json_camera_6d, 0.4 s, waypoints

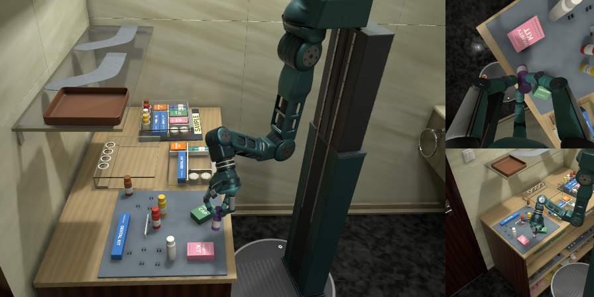R -8 204 1250, -15 87 47, -57 -47 68, 20, tips 0 -14 150, 17 10 151, -19 11 151. Base. Camera 1014, 4 -82 -57
{"arm": {"position": [-0.008, 0.204, 1.250], "rotation": [-0.811, 0.164, -0.561, -0.565, -0.465, 0.681], "gripper": 0.020, "thumb": [0.000, -0.014, 0.150], "index": [0.017, 0.010, 0.151], "middle": [-0.019, 0.011, 0.151]}, "base": [0.000, 0.000, 0.000]}

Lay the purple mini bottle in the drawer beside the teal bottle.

{"arm": {"position": [-0.028, 0.102, 1.355], "rotation": [-0.944, -0.164, -0.287, -0.156, -0.544, 0.825], "gripper": 0.006, "thumb": [0.000, -0.014, 0.150], "index": [0.012, 0.007, 0.149], "middle": [-0.013, 0.007, 0.149]}, "base": [0.000, 0.000, 0.000]}
